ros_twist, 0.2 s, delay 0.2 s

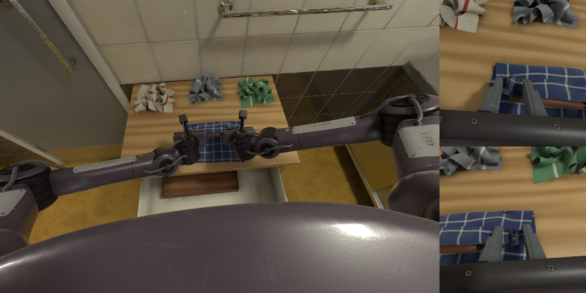R 532 -113 164, 77 0 -64, -1 -100 0, 29. L 536 62 163, 77 0 -64, -1 -100 0, 29. Base. Camera 120 -7 788, 47 -5 -88, -11 -99 0

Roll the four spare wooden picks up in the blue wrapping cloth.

right_twist: {linear: {x: -0.069, y: -0.023, z: 0.066}, angular: {x: -0.02, y: 0.18, z: 0.02}}
right_gripper: {position: 0.029}
left_twist: {linear: {x: -0.066, y: 0.031, z: 0.061}, angular: {x: 0.02, y: 0.15, z: 0.01}}
left_gripper: {position: 0.029}
cmd_vel: {linear: {x: 0.000, y: 0.000}, angular: {z: 0.00}}
